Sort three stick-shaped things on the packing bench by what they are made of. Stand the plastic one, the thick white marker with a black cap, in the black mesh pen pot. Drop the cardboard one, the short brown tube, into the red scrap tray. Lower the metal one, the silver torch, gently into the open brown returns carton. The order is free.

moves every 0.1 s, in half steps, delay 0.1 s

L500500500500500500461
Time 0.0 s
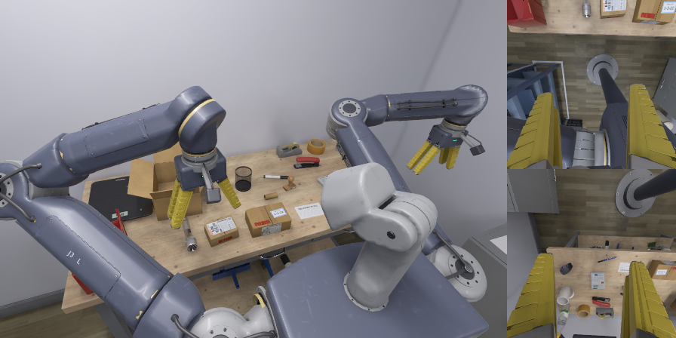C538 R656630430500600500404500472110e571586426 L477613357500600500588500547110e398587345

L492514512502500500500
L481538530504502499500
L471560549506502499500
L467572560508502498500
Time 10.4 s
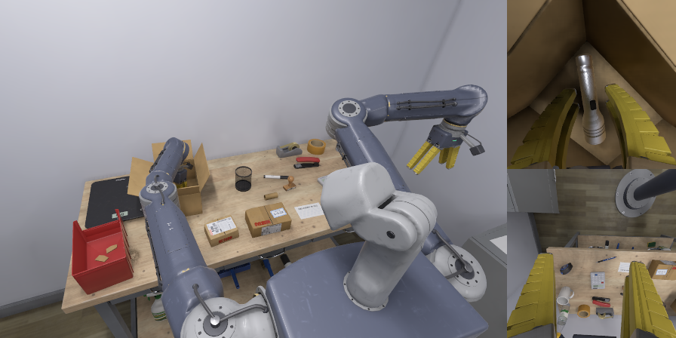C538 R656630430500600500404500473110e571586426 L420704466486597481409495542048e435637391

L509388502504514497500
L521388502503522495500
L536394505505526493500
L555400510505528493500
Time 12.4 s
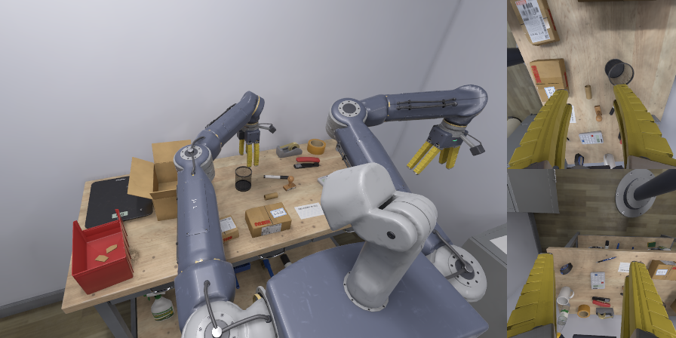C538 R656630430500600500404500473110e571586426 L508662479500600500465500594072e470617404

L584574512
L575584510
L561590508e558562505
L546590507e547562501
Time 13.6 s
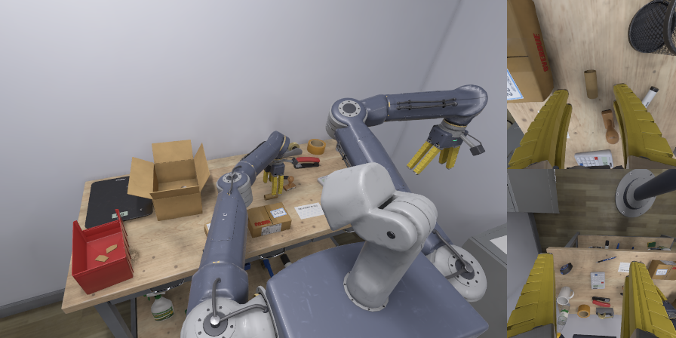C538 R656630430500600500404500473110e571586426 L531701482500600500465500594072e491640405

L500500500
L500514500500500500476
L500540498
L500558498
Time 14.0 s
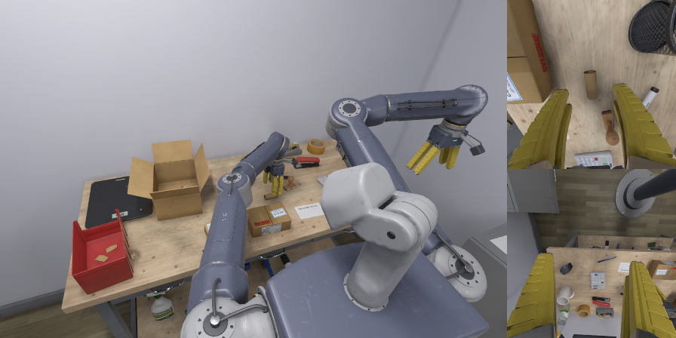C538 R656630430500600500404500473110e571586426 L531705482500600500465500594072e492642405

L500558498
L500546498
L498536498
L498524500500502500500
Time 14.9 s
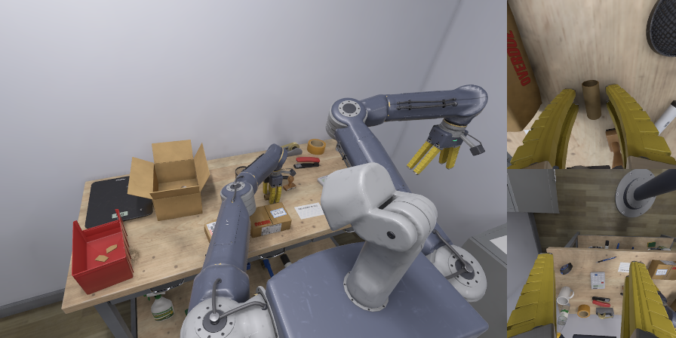C538 R656630430500600500404500473110e571586426 L531716481500600500466500594049e494648404

hold
hold
hold
hold
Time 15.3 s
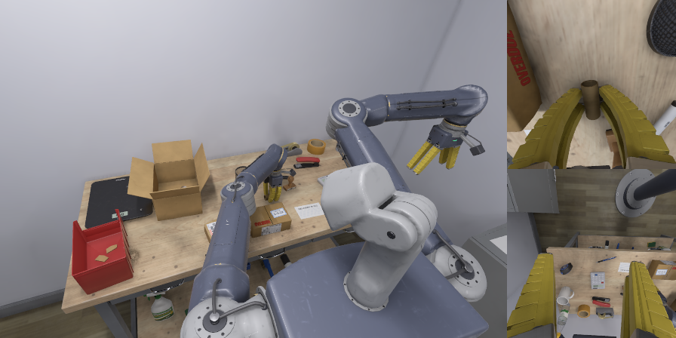C538 R656630430500600500404500473110e571586426 L531716481500600500466500594025e494648404

hold
hold
L500482500500500500496
L500452500
L498426500
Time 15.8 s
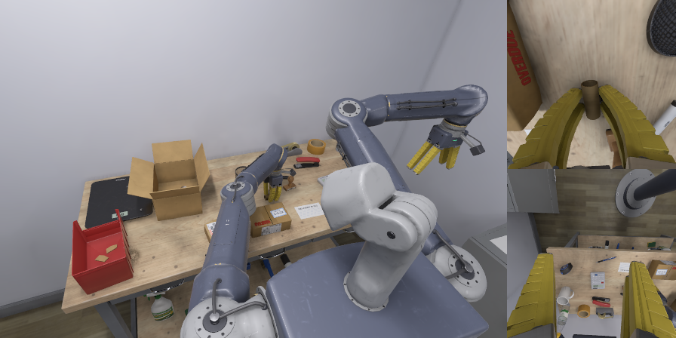C538 R656630430500600500404500473110e571586426 L531714481500600500466500594025e493646405

L498418500
L500420500e487460505
L502428500
L500448500
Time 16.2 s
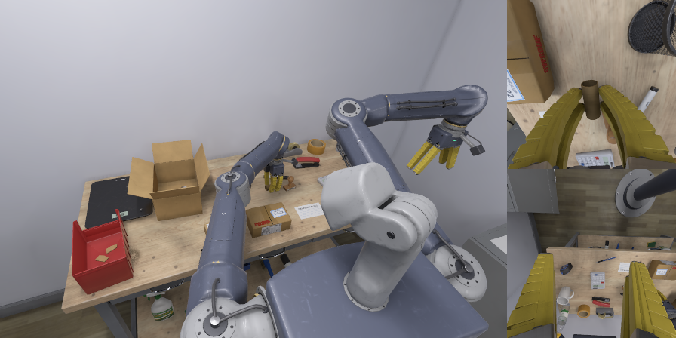C538 R656630430500600500404500473110e571586426 L531697481500600500466500594025e489637406

hold
L500496500
hold
hold
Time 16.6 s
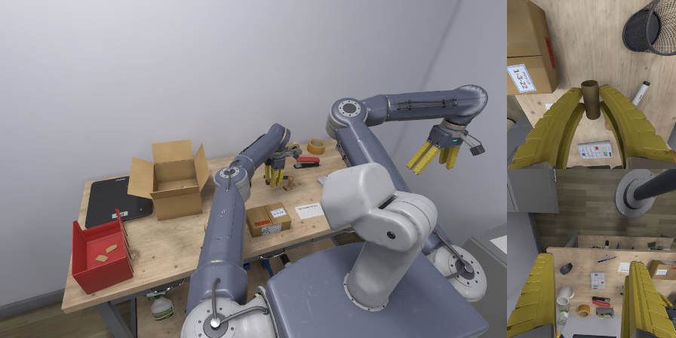C538 R656630430500600500404500473110e571586426 L531693481500600500466500594025e489635406

L499482474
L494462446
L468446429
L447444425
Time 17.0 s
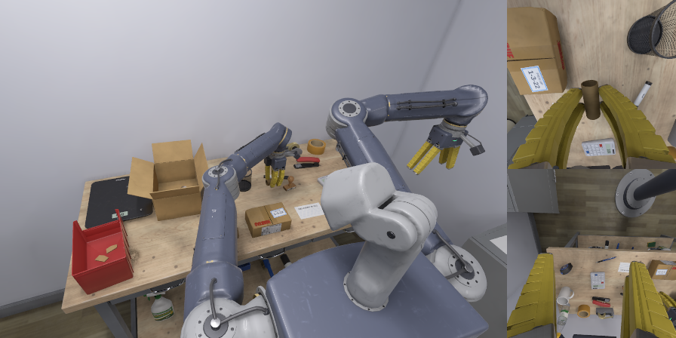C538 R656630430500600500404500472110e571586426 L528686473499600501466499594025e475633405

L428444426
L419448430e386480471
L412450436e391482466
L408454438
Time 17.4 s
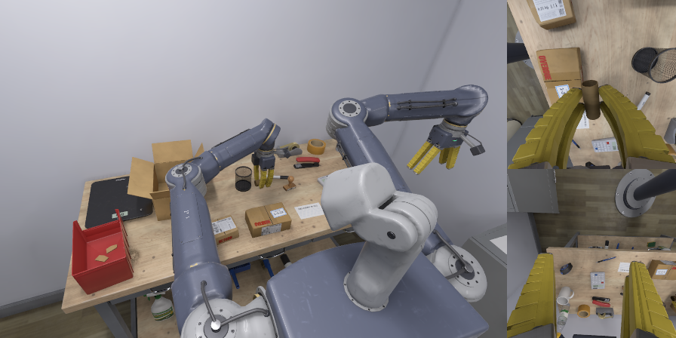C538 R656630430500600500404500473110e571586426 L512675458500600501466499594025e450629399

L405456441498498500500
L403458444
L400462446e408478447
L398462447e411480442
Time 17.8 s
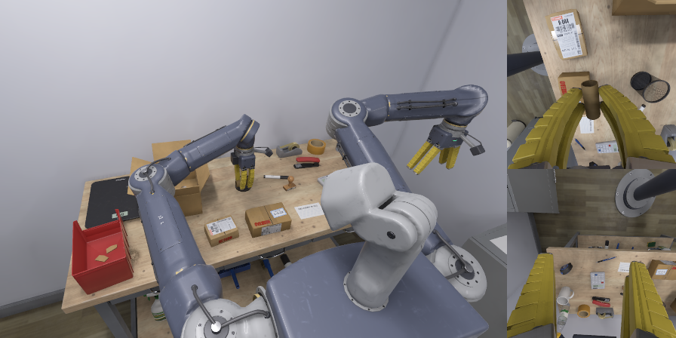C538 R656630430500600500404500473110e571586426 L493666446500600501465499594025e430624389

L398466447e414480437
L398468449e418478435
L396470449e423478430
L394472449e427478427
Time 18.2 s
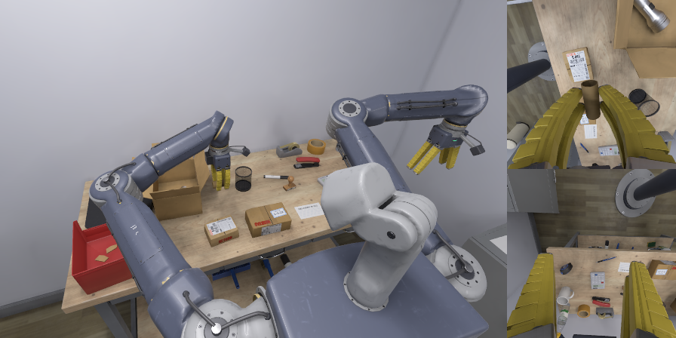C538 R656630430500600500404500473110e571586426 L471660436500600501465499594025e412620375

L395476451e430480424
L395478451e436482421
L395480451e441484418
L393484452e445486419
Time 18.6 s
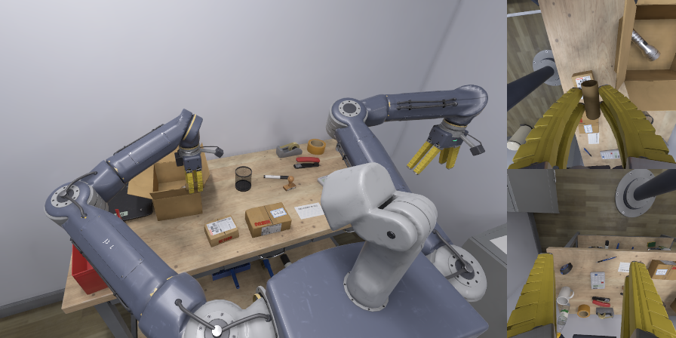C538 R656630430500600500404500473110e571586426 L449655425500600501465500594025e398617358

L393488454
L393494454
L393498456
L392502456
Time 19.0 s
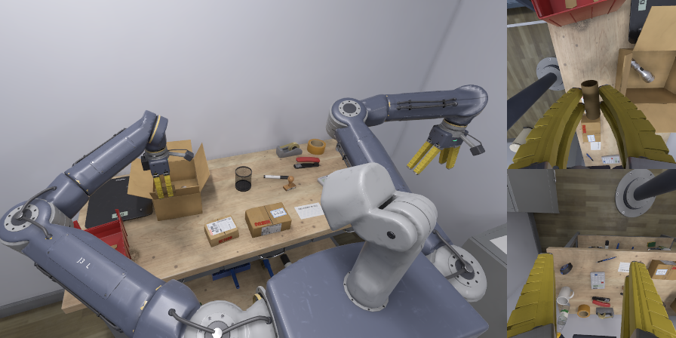C538 R656630430500600500404500473110e571586426 L427653415500600500465500594025e389615341

L392508456
L392514456
L394524458
L396534459
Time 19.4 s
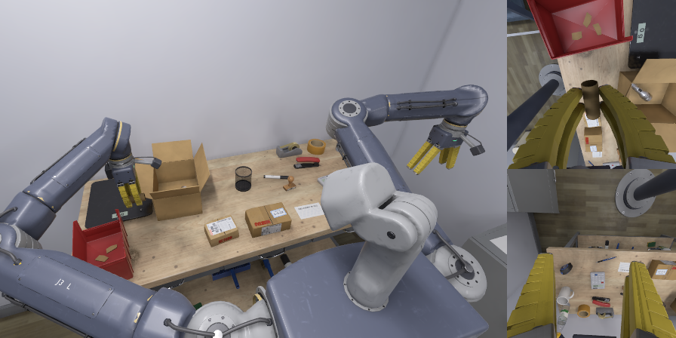C538 R656630430500600500404500473110e571586426 L404656406501600500465500594025e383616325

L403548462
L408562465
L419576469
L432588475
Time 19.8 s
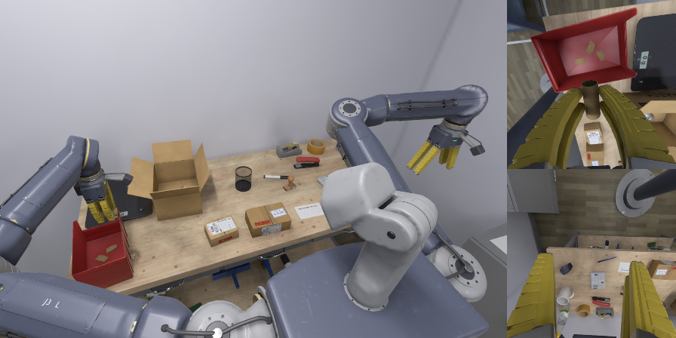C538 R656630430500600500404500473110e571586426 L384669399501600500465500594025e380621313

L451594481
L467596486
L482590493
L491580498
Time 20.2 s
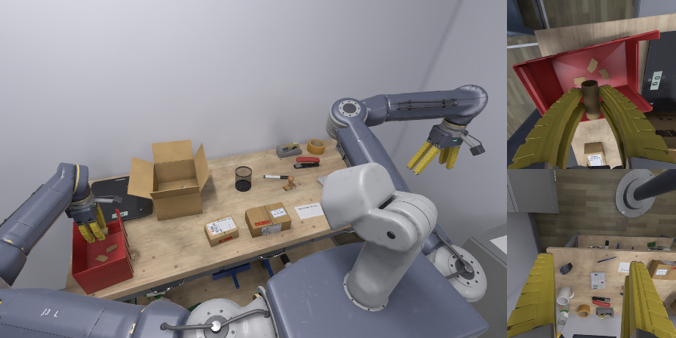C538 R656630430500600500404500473110e571586426 L376688396500600500465500594025e379628310

L498566500
L500552500500500500522
L500532500
hold
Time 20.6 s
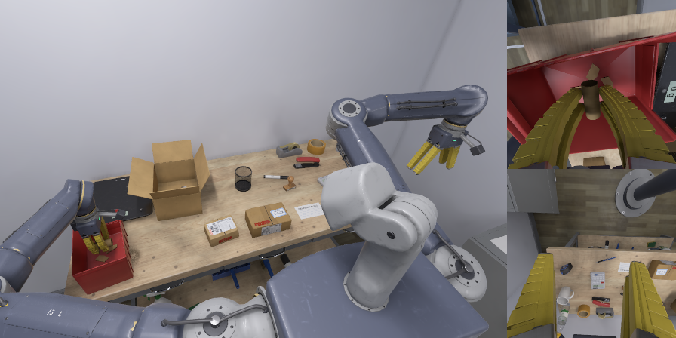C538 R656630430500600500404500473110e571586426 L376700396500600500465500594030e380632310

hold
hold
hold
hold
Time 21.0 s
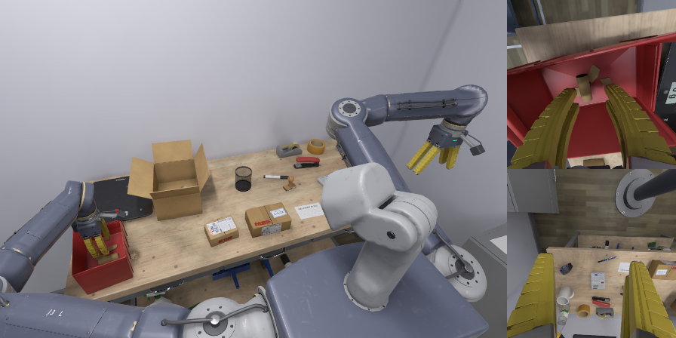C538 R656630430500600500404500473110e571586426 L376700396500600500465500594047e380632310

hold
hold
hold
hold
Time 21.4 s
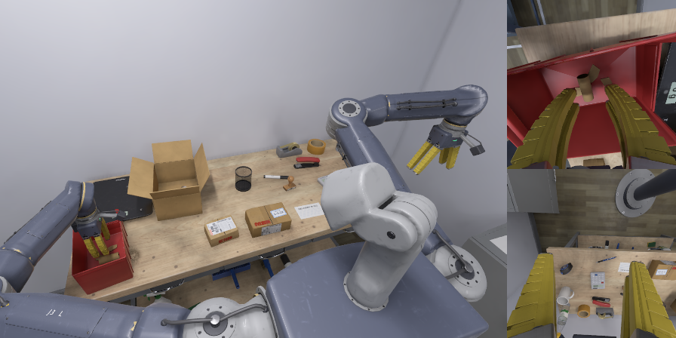C538 R656630430500600500404500473110e571586426 L376700396500600500465500594047e380632310

hold
hold
R500500500500470500460 L500472500
R500500500500438500460 L502442498500500500540
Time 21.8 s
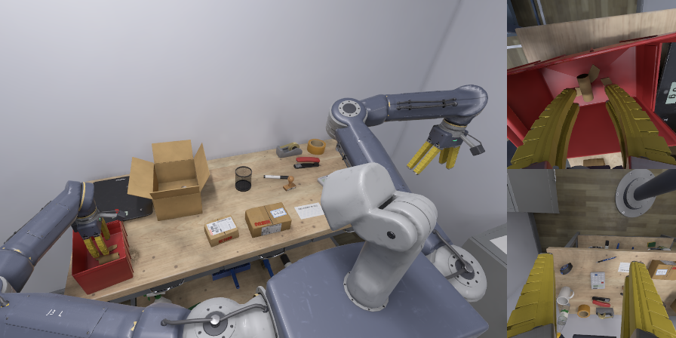C538 R656630430500600500406500465110e571585426 L376698396500600500465500594047e380632310

R500500500500412500460 L511418492502500500540
R500500500500400500460 L523412483500500500540
R500498500500394500463e500428459 L534408477500500500540
R500498500500394500500e504426456 L539410472500500500540
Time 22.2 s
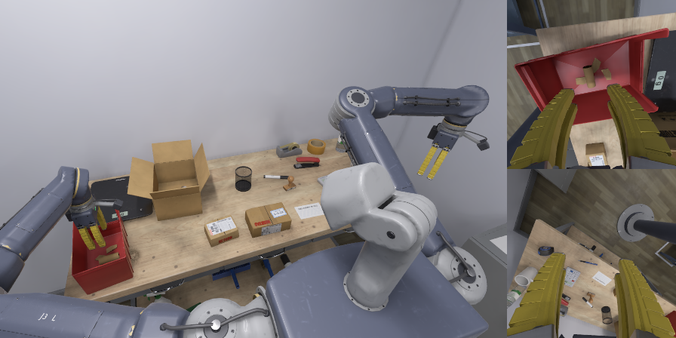C538 R656630430500600500450500414071e570572419 L380680393500600501465499594066e379626306

R500498500500394500500e508428456 L543416469498500500540
R500500500500394500500e512432455 L543424471498500500530
R500500500502394500500e515432452 L540432474
R500500498502394500500e521434451 L536440475
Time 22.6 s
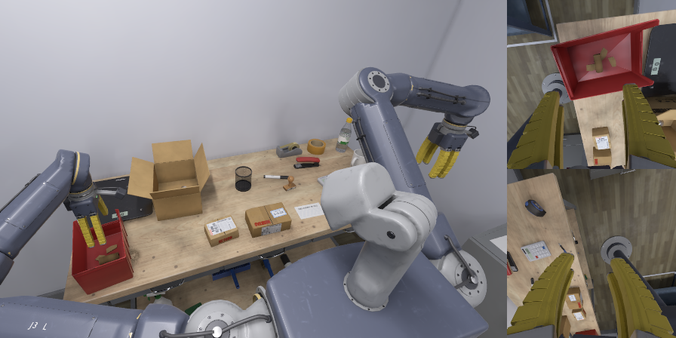C538 R656630430500600500525500403060e573557410 L389664387499600501465499594108e379620302

R500498498500394500500e526434448 L532448477
R500500500500396498500e532436447 L527458482
R500500502500408498500 L516476489
R494500503502422500500
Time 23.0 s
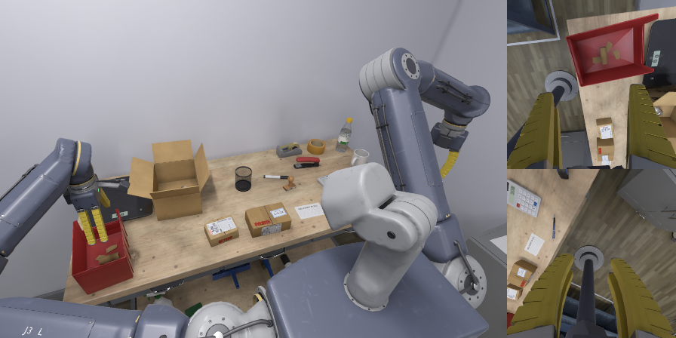C538 R656630430501600500584499445060e580544399 L395655383499600501465499594110e379618301

R473512520502444500500
R450524534504462497500
R426536551503468495500
R416540559505466495500
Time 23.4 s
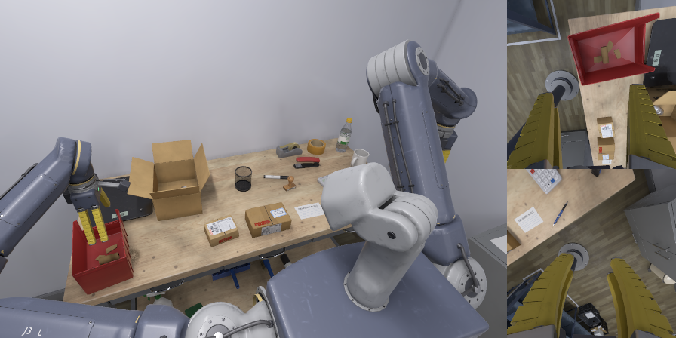C538 R646634437502600502597498477060e575543396 L395655383499600500465500594110e379618301

R412544562506464497500
R410544562506462497500
R410544562506462497500
R410544562508462498500
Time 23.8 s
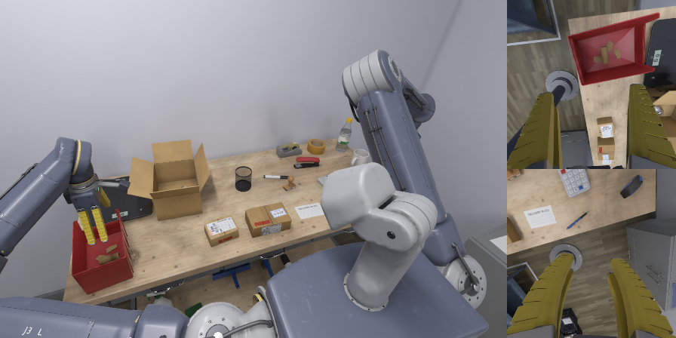C538 R628644450504600506600496504060e564549397 L395655383499600500465500594110e379618301

R410544562508462498500e470518502
R412544562508462498500e472520503
R410544562508462500500
R410544562508462500500
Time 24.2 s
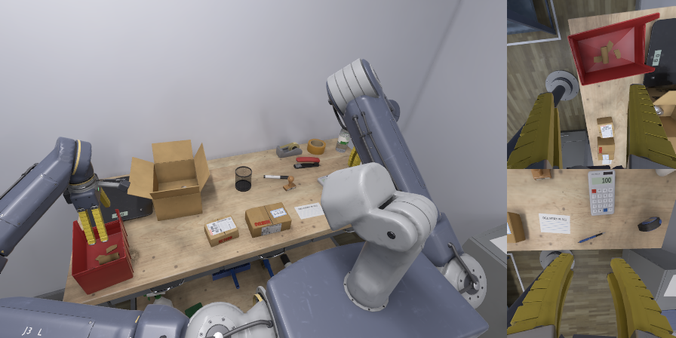C538 R609653463503599512595494531060e557554399 L395655383499600500465500594110e379618301

R411544564508462500500
R413544564508462500500
R412546562509462502500
R412546562509462502500
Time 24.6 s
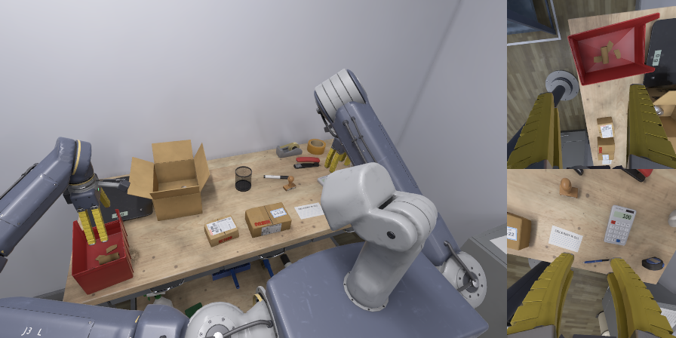C538 R590663476499599517583491556060e553561402 L395655383499600500465500594110e379618301

R410546562509462502500
R411546564509460502500
R413546564507462503500
R412546562507462505500e490556533
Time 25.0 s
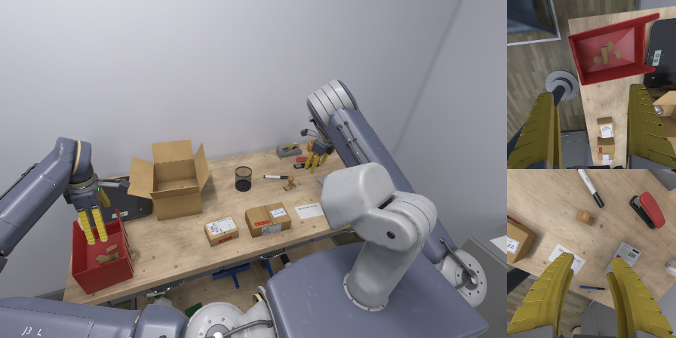C538 R571673489493598520564489576060e551570408 L395655383499600500465500594110e379618301

R412548562507462505500e486564531
R412548562509460504500e490568533
R412550562507462505500e497572535
R414550562507462507500e497582535
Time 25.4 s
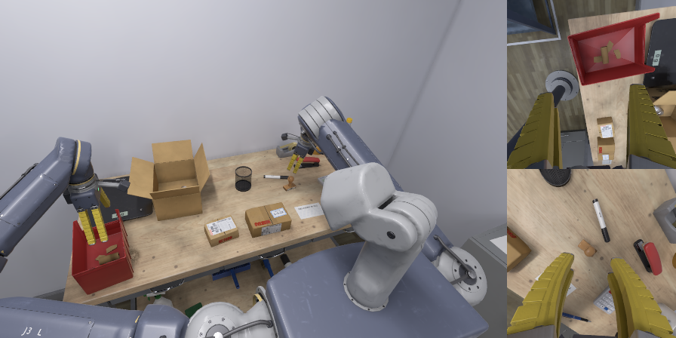C538 R553683502484597521541487591060e548584415 L395655383499600500465500594110e379618301

R420550561507464507500e490596533
R425548555507466505500e489606529
R432546548505470505500e497604527
R443544540505472505500e509594525
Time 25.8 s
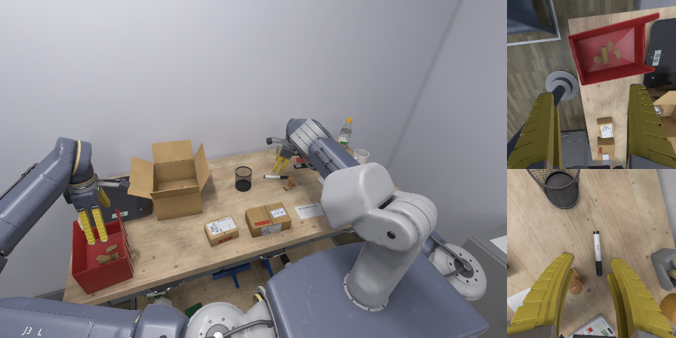C538 R536693513476595519518485597060e547606421 L395655383499600500465500594110e379618301

R459542530505478505500e517576523
R474538521503482506500e518560519
R488524513503490504500
hold
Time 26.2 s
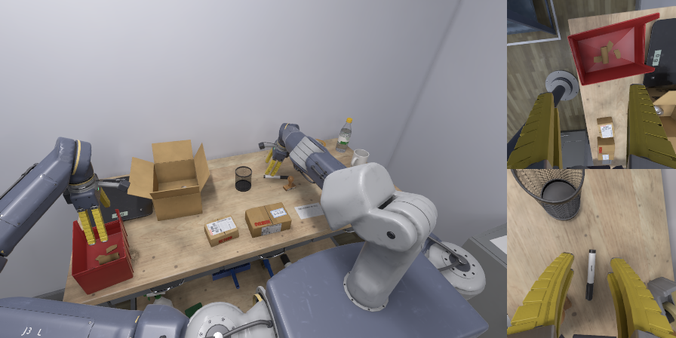C538 R530701517471594517505484599060e550619425 L395655383499600500465500594110e379618301

hold
hold
R493528505500500500465
R485552509
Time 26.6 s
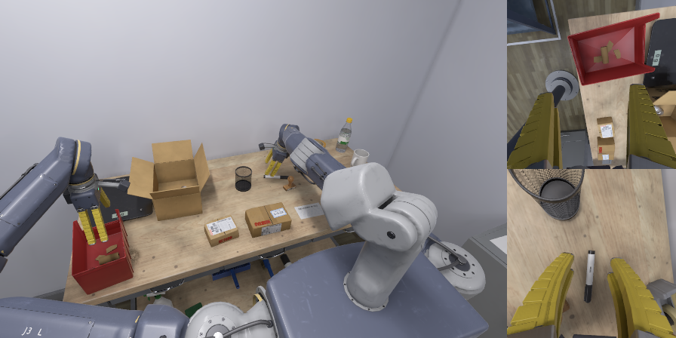C538 R529702518471594518505483598060e551620425 L395655383500600500465500594110e379618301

R484562511
R486550511e520564508
R489540508
R491532506
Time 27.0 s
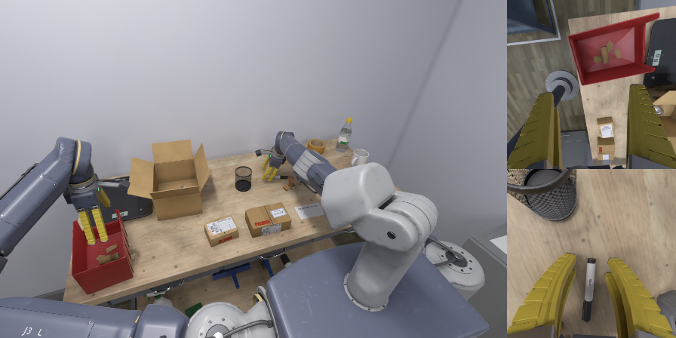C538 R526713519471594517505484599039e555634428 L395655383500600500465500594110e379618301

R495516505
hold
hold
R500500500500500500483
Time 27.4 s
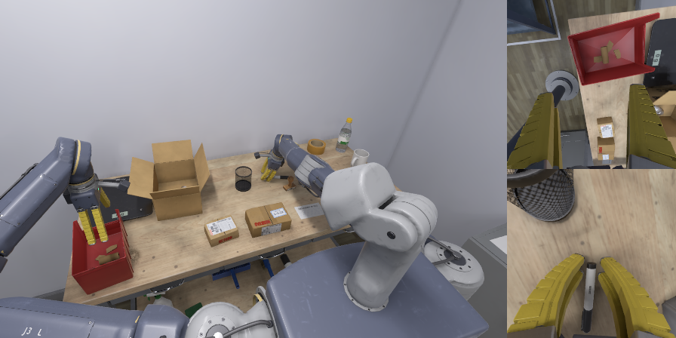C538 R525715520471594517505483599026e557636428 L395655383500600500465500594110e379618301

hold
hold
hold
hold
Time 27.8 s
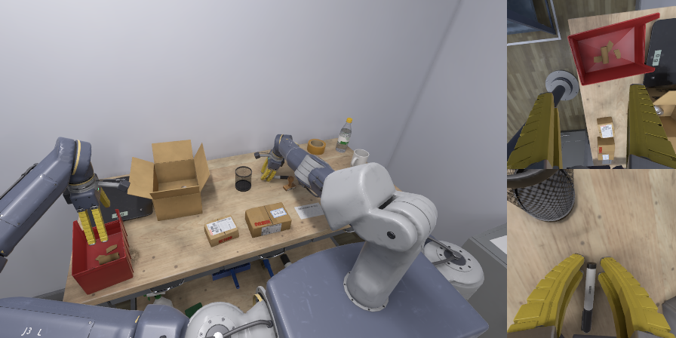C538 R525715520471594517505484599018e557636428 L395655383500600500465500594110e379618301

hold
hold
hold
R500498500500500500496
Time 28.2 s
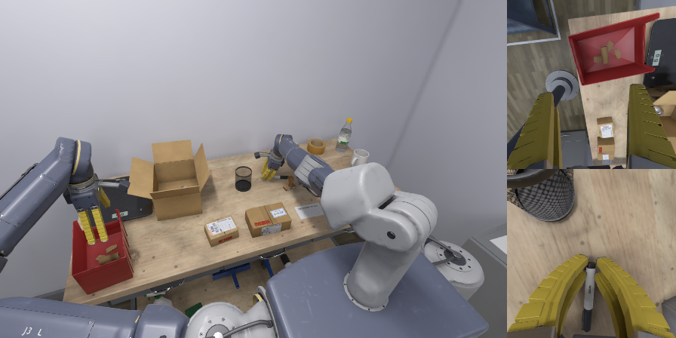C538 R525715520471594517505483599012e557636428 L395655383500600500465500594110e379618301

R507472495
R518442488
R524420485
R526422485
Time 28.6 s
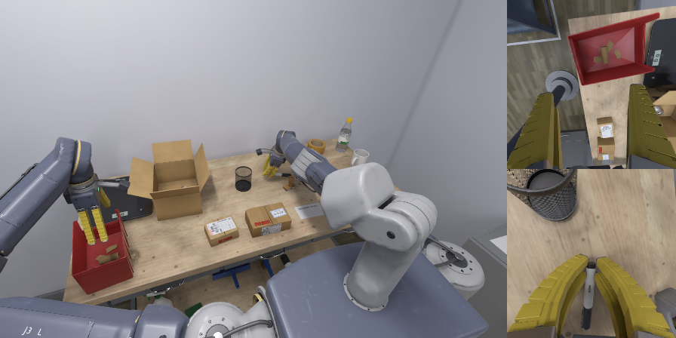C538 R528705518470594518505483598011e550625425 L395655382500600500465500594110e379618301

R522428488
R518440488
R511466494
R506488499
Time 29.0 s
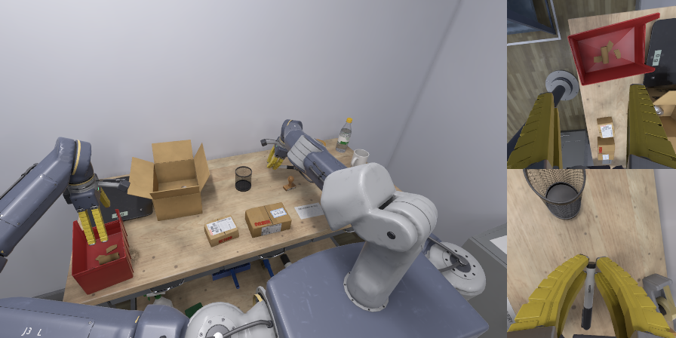C538 R532693516471594518505483598011e547614423 L395655383500600500465500594110e379618301

R502500500
hold
R496498499500500502500
R483488497500498510500
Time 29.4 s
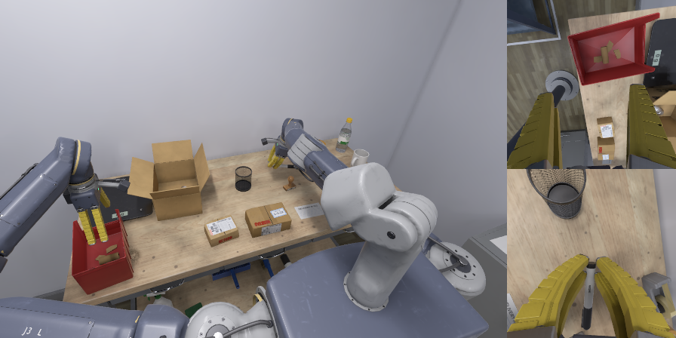C538 R532693516470594517505483598011e547614423 L395655383500600500465500594110e379618301

R468476492500498520500
R455464488498498529500
R447458488496496533500
R444458486497496535500e506482501
